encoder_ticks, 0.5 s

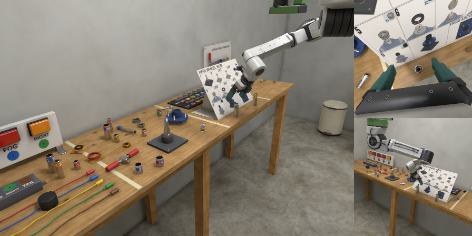R joints 62 83 -115 118 -146 62 82, 790 -50 123, 57 -6 -82, -10 -99 0, 94. Torso joints 580. Base. Camera -13 999 567, 72 -57 -40, -63 -77 -5
2748,2988,739,3390,392,2754,2977,94,580,0,0,2048

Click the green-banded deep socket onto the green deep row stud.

2752,2960,665,3304,340,2611,2911,42,580,0,0,2048
